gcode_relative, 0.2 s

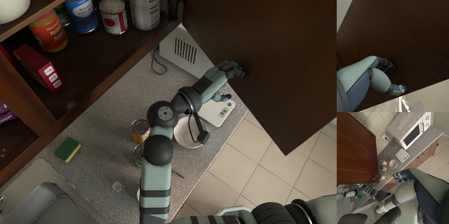R 261 -92 720, -41 88 -23, 66 11 -75, 81, tips 13 -10 103, 18 89 104, 3 90 105, -11 90 102. L 391 273 534, 24 -79 -56, -45 42 -79, 50, tips 13 -8 104, 18 -70 105, 3 -71 106, -10 -71 102. Camera 63 488 1020, 49 -8 -87, -13 -99 2

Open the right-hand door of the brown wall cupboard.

T2 G91 G1 X16.8 Y-42.3 Z-6.4 A-1.3 B1.6 C-1.0 S50.3
